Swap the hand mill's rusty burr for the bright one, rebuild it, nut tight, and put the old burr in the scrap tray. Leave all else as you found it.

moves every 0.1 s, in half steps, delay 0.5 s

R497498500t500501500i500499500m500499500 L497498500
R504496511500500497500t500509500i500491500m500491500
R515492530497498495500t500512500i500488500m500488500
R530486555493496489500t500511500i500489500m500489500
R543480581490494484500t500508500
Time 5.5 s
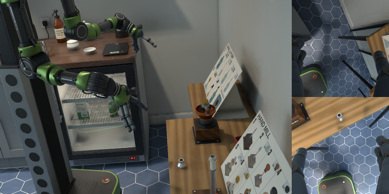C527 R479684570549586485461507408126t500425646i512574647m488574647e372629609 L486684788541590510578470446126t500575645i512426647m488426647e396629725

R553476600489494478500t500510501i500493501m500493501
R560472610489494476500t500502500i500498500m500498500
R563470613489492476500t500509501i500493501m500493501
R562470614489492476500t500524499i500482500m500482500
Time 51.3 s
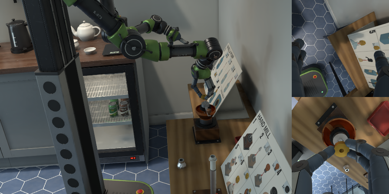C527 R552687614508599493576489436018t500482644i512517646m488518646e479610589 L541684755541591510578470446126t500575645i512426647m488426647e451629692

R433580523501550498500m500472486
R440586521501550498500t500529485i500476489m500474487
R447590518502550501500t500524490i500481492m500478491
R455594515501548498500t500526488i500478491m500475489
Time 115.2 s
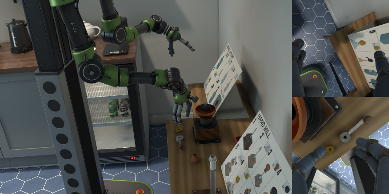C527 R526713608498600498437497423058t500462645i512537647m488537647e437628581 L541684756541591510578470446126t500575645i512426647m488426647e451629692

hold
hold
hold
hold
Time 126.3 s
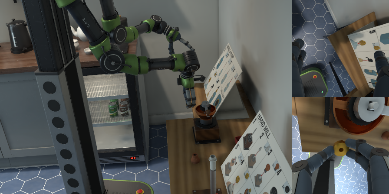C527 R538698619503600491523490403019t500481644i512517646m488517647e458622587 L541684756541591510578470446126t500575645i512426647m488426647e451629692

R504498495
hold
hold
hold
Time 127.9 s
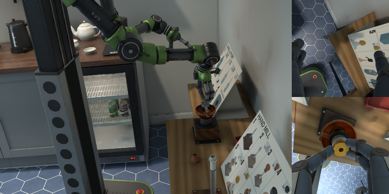C527 R554691613504599491541490409019t500481644i512517646m488517647e476612588 L541684756541591510578470446126t500575645i512426647m488426647e451629692

R497498497500398500500
R495498496500376500500
R495498496500368500500
R495496496500364500500
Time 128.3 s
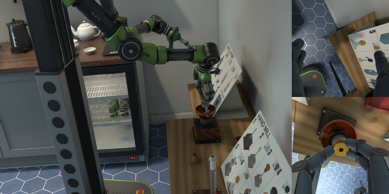C527 R554691613504599491544490411019t500481644i512517646m488517647e476612588 L541684756541591510578470446126t500575645i512426647m488426647e451629692

R495496496499362502500
R497496495499362502500
R498496496499362502500
R498498496499362502500
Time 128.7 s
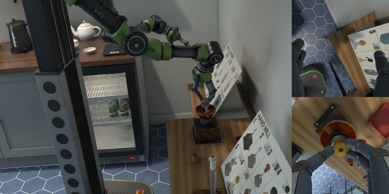C527 R554691613509599494584489446018t500481644i512517646m488516646e482608590 L541684756541591510578470446126t500575645i512426647m488426647e451629692

R498498496499360502500
R498498496500360500500
R500498497498360499500
R500498497498360499500
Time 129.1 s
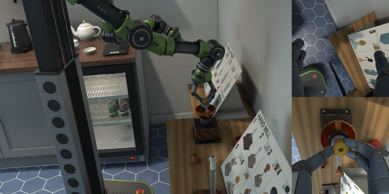C527 R554691613511599502598489518018t500481644i512517646m488516646e487603594 L541684756541591510578470446126t500575645i512426647m488426647e451629692

R500498497498362499500
R500498497498362499500
R500500497498362499500
R501500498498360499500
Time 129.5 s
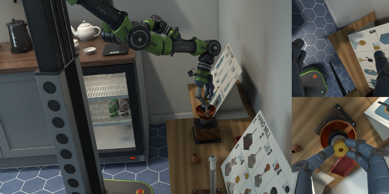C527 R554691613506599509559489580018t500481644i512517646m488516646e484604597 L541684756541591510578470446126t500575645i512426647m488426647e451629692

R500500500498360499500
R500500500500362497500
R500500500500362497500
R500500500500362497500
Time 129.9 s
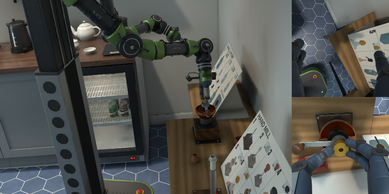C527 R554691613499599511497489599018t500481644i512517646m488516646e475611596 L541684756541591510578470446126t500575645i512426647m488426647e451629692

R500498500500370497500
R500498500500412497500
R498500496500460497500t500531484i500469484m500474487
R499502492500508497500
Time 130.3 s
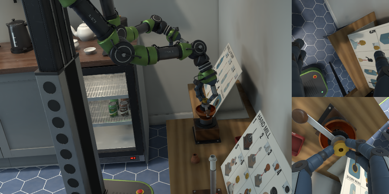C527 R554692613491599508429489570018t500481644i512517646m488516646e466617593 L541684755541591510578470446126t500575645i512426647m488426647e451629692

R498502490500542500500t500530485i500467483m500477488
R498502490500580500500
R496504489499612502500
R494502488499634502500
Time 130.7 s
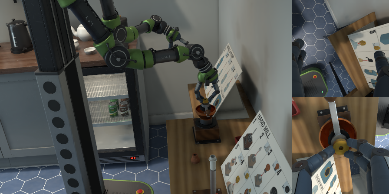C527 R555692614489599501401489509017t500482643i512519647m488513645e461620590 L541684756541591510579470446126t500575645i512426647m488426647e451629692

R492502488499646502500
R490502490497650500500
R489502491497650500500
R488502493497650500500
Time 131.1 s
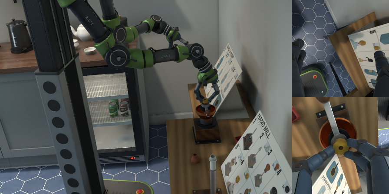C527 R555692614490599504405490529017t500482643i512519646m488512645e462620590 L541684756541591510579470446126t500575645i512426647m488426647e451629692

R487502494497650503500m500478490
R485502496497652503500
R486502499497652503500
R486502501497650503500
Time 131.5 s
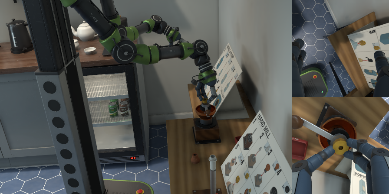C527 R555692613494599510443488581017t500482643i512519646m488512645e468616594 L541684756541591510578470446126t500575645i512426647m488426647e451629692

R487502503499650504500
R488502506499650504500
R489502507502650504500
R491502508500650503500
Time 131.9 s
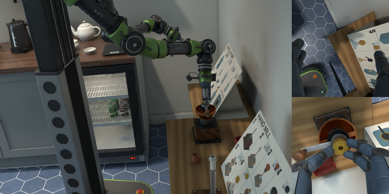C527 R555692612503599512519488597017t500481644i512519646m488512645e478609597 L541684755541591510578470446126t500575645i512426647m488426647e451629692

R492502509500650503500
R497502510502650501500
R498502512502650501500
R501502511502648501500t500533482i500472487m500477488
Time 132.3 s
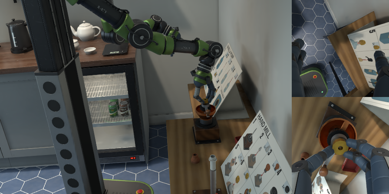C527 R554692612511599505589488545017t500481644i512518646m488511645e486602596 L541684755541590510578470446126t500575645i512426647m488426647e451629692

R502502510503648500500
R505502509503650500500
R508500506503650500500
R509500505503650500500
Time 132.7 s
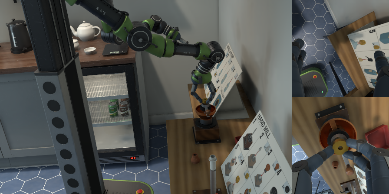C527 R553692612511599496594489467017t500481644i512519646m488512645e486603592 L540684755541590510578470446126t500575645i512426647m488426647e451629692

R510500503503650500500
R510502500501650498500
R510502498501650498500
R509502495500648497500
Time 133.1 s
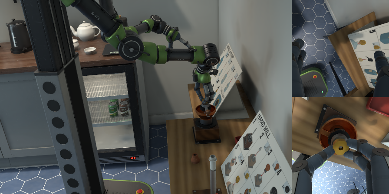C527 R553692613504599489541489410017t500482643i512519646m488512645e478611588 L540684755541590510578470446126t500575645i512426647m488426647e451629692

R508500493501640496500
R508500493501604496500
R506500492501562496500
hold
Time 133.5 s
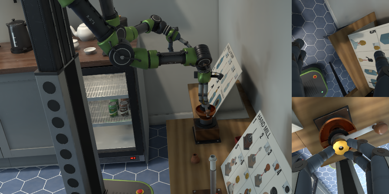C527 R553692614495599490463489408017t500482643i512519646m488512645e468617587 L540684756541590510578470446126t500575645i512426647m488426647e451629692

Rt500530483i500469486
hold
hold
R502498491499498502500t500525488i500475490m500480490
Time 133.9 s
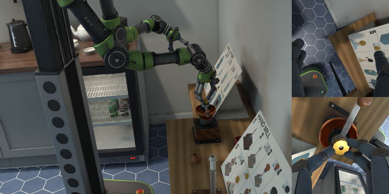C527 R554692614491599495415489448017t500482643i512520646m488512645e462620587 L541684756541591510579470446126t500575645i512426647m488426647e451629692

R502498491499496502500t500510496i500490497m500492497
R502498491499490502500t500499500i500501500m500501500
R502498491500484500500t500498500i500501500m500501500
R501498493500470500500t500497500i500502500m500502500
R501498493500452500500t500496500i500503499m500502499
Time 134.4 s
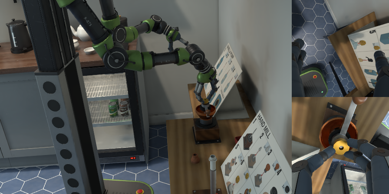C527 R554692614491600496410490458017t500483643i512520646m488513646e461621588 L541684756541591510578470446126t500575645i512426647m488426647e451629692

R498498496499418502500t500493501i500504499m500508499
R497500497499388502500t500493502i500502500m500509500
R496498499500366500500t500497502m500509500
R494500501503358500500m500504500
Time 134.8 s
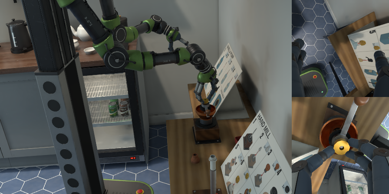C527 R554692614491599496411490455020t500481643i512522647m488515646e461620588 L541684756541591510578470446126t500575645i512426647m488426647e451629692

R494496501503354500500m500500501
R494498501503352500500m500498500
R494496501503352500500t500499500
R494498498502352501500m500499500
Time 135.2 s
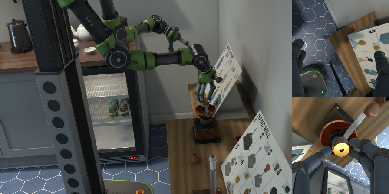C527 R555692613493599491434489426033t500474644i512526646m488523646e464619587 L541684755541591510578470446126t500575645i512426647m488426647e451629692

R494498498502354501500
R494498498502354501500
R494496498500354503500
R494496498500352503500
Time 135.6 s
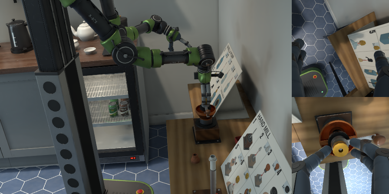C527 R554692613500599488496488401035t500474645i512526647m488527647e472615587 L541684756541591510578470446126t500575645i512426647m488426647e451629692

R494496498500352503500
R495496496500354503500
R495496496499354502500
R497496495499354502500
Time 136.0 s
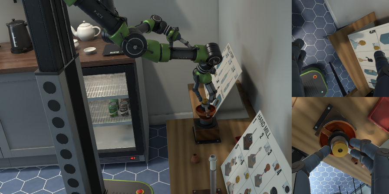C527 R554693613508599492569488429036t500473645i512526647m488526647e482608590 L541684756541591510578470446126t500575645i512426647m488426647e451629692

R495498496499352502500
R497498495499352502500
R498498496499352502500
R498498496498354499500
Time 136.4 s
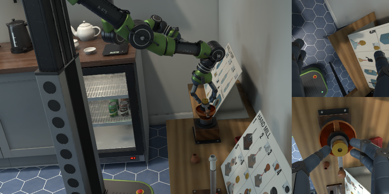C527 R554692613511599501599489510036t500473645i512526647m488526647e487602594 L541684756541591510578470446126t500575645i512426647m488426647e451629692

R500498497498354499500
R497498497498352499500
R500498497498352499500
R500498497498352499500
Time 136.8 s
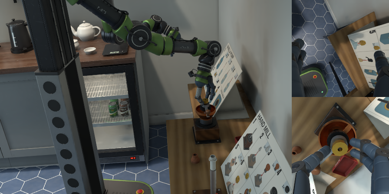C527 R554692613508599508569489571036t500473645i512526647m488526647e484604597 L541684756541591510578470446126t500575645i512426647m488426647e451629692

R500498497498354499500
R498498499500354497500
R500498500500354497500
R500498500500360497500
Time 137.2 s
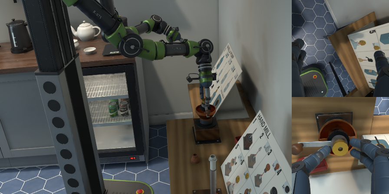C527 R555692613498599512486488598036t500473645i512526647m488526647e474612596 L541684756541591510578470446126t500575645i512426647m488426647e451629692

R501496498499398494500
hold
R501498498500476497500
hold
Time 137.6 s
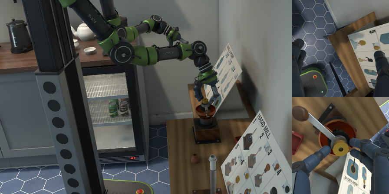C527 R554692613490599507420488558036t500473645i512526647m488526647e465618592 L541684756541591510578470446126t500575645i512426647m488426647e451629692

hold
hold
R497498497500502500500t500504500i500495500m500496500
R495498496500506500500t500505500m500495500
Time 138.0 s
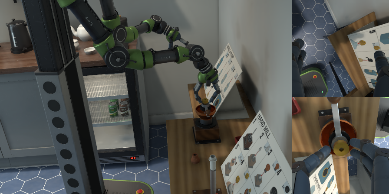C527 R555692613489599500401489501036t500473645i512526647m488526647e461620589 L541684756541591510578470446126t500575645i512426647m488426647e451629692

R495498496500510500500t500505500i500495500m500495500
R497498497500518500500t500505500i500495500m500495500
R497498497500532500500t500505500i500494500m500495500
R497498497500550500500t500505500i500498500m500495500
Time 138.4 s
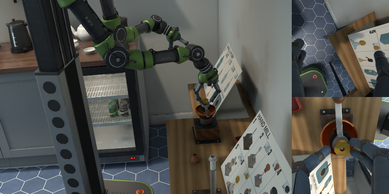C527 R555692613490599499401490498036t500473645i512526647m488526647e461620589 L541684756541591510578470446126t500575645i512426647m488426647e451629692

R497500497500580500500t500506498i500495498m500495498
R497500497500610500500t500519491i500485494m500485494
R495500496500632500500t500531483i500475489m500476489
R495498496498642499500t500534480i500473487m500474488
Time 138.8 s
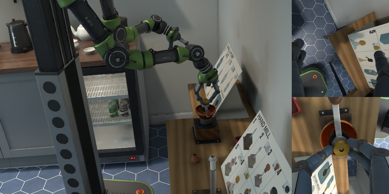C527 R555692613489599500401489502025t500478645i512521647m488521647e461620589 L541684756541591510578470446126t500575645i512426647m488426647e451629692

R495498496498646499500i500473487m500473488
R494496498498648499500t500532482
R494496498498648499500
R494496501497648500500
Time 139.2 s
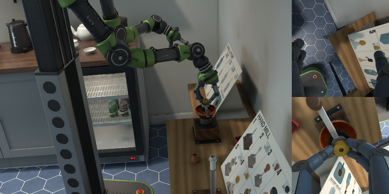C527 R555692613489599504408489538021t500481645i512518646m488519646e463619591 L541684756541591510578470446126t500575645i512426647m488426647e451629692

R494496501499648502500
R494496501499648502500
R496496502499648502500
R496496502500648503500
